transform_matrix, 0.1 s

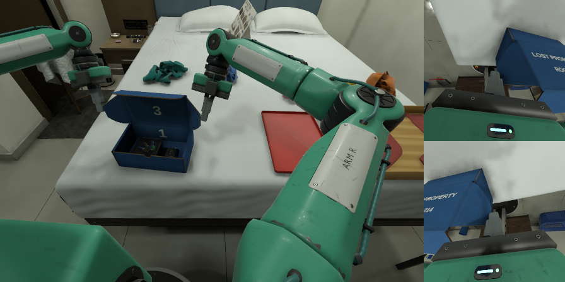R 579 -189 874, -41 22 -89, -13 -97 -18, 0. L 597 149 874, -43 -18 -89, 4 -98 18, 0. Base. Camera 99 -236 1262, 70 3 -72, 6 -100 2
right matrix: 0.904 -0.132 -0.407 0.579 -0.042 -0.974 0.221 -0.189 -0.425 -0.183 -0.886 0.874; gripper: 0.000
left matrix: 0.903 0.044 -0.428 0.597 -0.038 -0.983 -0.182 0.149 -0.429 0.180 -0.885 0.874; gripper: 0.000
base: 0.000 0.000 0.000

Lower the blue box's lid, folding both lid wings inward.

right matrix: 0.858 -0.149 -0.491 0.565 -0.037 -0.972 0.232 -0.166 -0.512 -0.181 -0.840 0.872
left matrix: 0.855 0.062 -0.515 0.580 -0.036 -0.983 -0.178 0.128 -0.517 0.171 -0.839 0.871
